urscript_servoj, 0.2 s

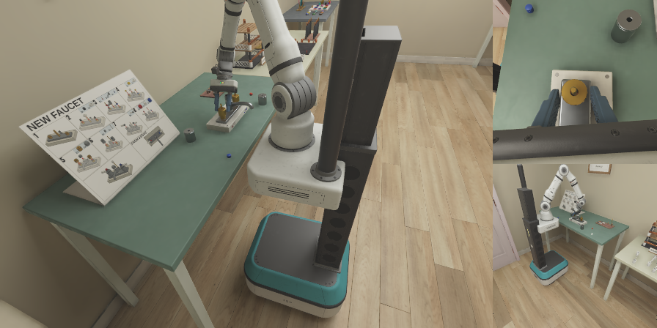R joints 37 27 123 29 56 -154, 396 -138 944, -4 54 -84, 100 8 1, 42. Torso joints 525. Base. Camera -87 745 1457, 31 -70 -64, -93 -35 -8
servoj([0.6422, 0.4703, 2.1537, 0.5103, 0.9799, -2.6857])
rq_move(157)
set_torso([0.525])
set_base([0.000, 0.000, 0.0000])

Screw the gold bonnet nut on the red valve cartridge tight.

servoj([0.6152, 0.4353, 2.1833, 0.4838, 0.9101, -2.6472])
set_base([0.000, 0.000, -0.0001])
